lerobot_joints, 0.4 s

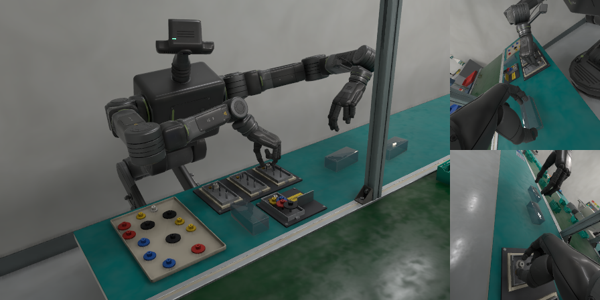R joints 114 12 -88 113 68 -65 48, 433 127 31, 0 0 -100, 53 85 0, 9, tips 15 29 124, 15 63 125, 6 44 73, -10 41 63, -22 40 56. L joints 127 73 -90 86 128 -91 -62, 502 380 121, 0 0 -100, -17 99 0, 59, tips 15 -10 125, 24 -84 125, 6 -84 125, -10 -40 66, -21 -39 60. Torso joints 90. Base. Camera 1400 -604 661, -78 46 -43, 53 84 -7
{"right_j1.pos": 113.6, "right_j2.pos": 12.1, "right_j3.pos": -87.8, "right_j4.pos": 112.7, "right_j5.pos": 68.5, "right_j6.pos": -64.8, "right_j7.pos": 48.4, "right_grip.pos": 9, "right_thumb_x.pos": 15.1, "right_thumb_y.pos": 29.3, "right_thumb_z.pos": 124.3, "right_index_x.pos": 15.4, "right_index_y.pos": 62.7, "right_index_z.pos": 125.5, "right_middle_x.pos": 6.4, "right_middle_y.pos": 43.6, "right_middle_z.pos": 72.8, "right_ring_x.pos": -10.2, "right_ring_y.pos": 41.3, "right_ring_z.pos": 63.0, "right_little_x.pos": -21.7, "right_little_y.pos": 40.4, "right_little_z.pos": 56.4, "left_j1.pos": 126.8, "left_j2.pos": 73.2, "left_j3.pos": -90.2, "left_j4.pos": 85.8, "left_j5.pos": 127.8, "left_j6.pos": -90.6, "left_j7.pos": -61.7, "left_grip.pos": 62, "left_thumb_x.pos": 15.2, "left_thumb_y.pos": -9.8, "left_thumb_z.pos": 124.6, "left_index_x.pos": 23.8, "left_index_y.pos": -84.3, "left_index_z.pos": 125.3, "left_middle_x.pos": 6.2, "left_middle_y.pos": -84.2, "left_middle_z.pos": 125.5, "left_ring_x.pos": -9.6, "left_ring_y.pos": -40.3, "left_ring_z.pos": 66.0, "left_little_x.pos": -21.2, "left_little_y.pos": -39.0, "left_little_z.pos": 59.8, "t1.pos": 89.8, "forward.pos": 0.0, "left.pos": 0.0, "turn_left.pos": 0.0}

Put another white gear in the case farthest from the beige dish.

{"right_j1.pos": 113.9, "right_j2.pos": 12.0, "right_j3.pos": -87.4, "right_j4.pos": 112.6, "right_j5.pos": 69.0, "right_j6.pos": -65.0, "right_j7.pos": 48.2, "right_grip.pos": 9, "right_thumb_x.pos": 15.0, "right_thumb_y.pos": 30.1, "right_thumb_z.pos": 124.2, "right_index_x.pos": 15.1, "right_index_y.pos": 64.0, "right_index_z.pos": 125.8, "right_middle_x.pos": 6.3, "right_middle_y.pos": 43.8, "right_middle_z.pos": 73.3, "right_ring_x.pos": -10.2, "right_ring_y.pos": 40.3, "right_ring_z.pos": 65.4, "right_little_x.pos": -21.9, "right_little_y.pos": 40.4, "right_little_z.pos": 58.5, "left_j1.pos": 126.8, "left_j2.pos": 73.2, "left_j3.pos": -90.2, "left_j4.pos": 85.8, "left_j5.pos": 127.8, "left_j6.pos": -90.6, "left_j7.pos": -61.7, "left_grip.pos": 62, "left_thumb_x.pos": 15.4, "left_thumb_y.pos": -9.3, "left_thumb_z.pos": 124.6, "left_index_x.pos": 23.7, "left_index_y.pos": -83.7, "left_index_z.pos": 125.3, "left_middle_x.pos": 6.2, "left_middle_y.pos": -83.9, "left_middle_z.pos": 125.4, "left_ring_x.pos": -9.6, "left_ring_y.pos": -40.3, "left_ring_z.pos": 66.0, "left_little_x.pos": -20.8, "left_little_y.pos": -38.9, "left_little_z.pos": 59.6, "t1.pos": 89.8, "forward.pos": 0.0, "left.pos": 0.0, "turn_left.pos": 0.0}
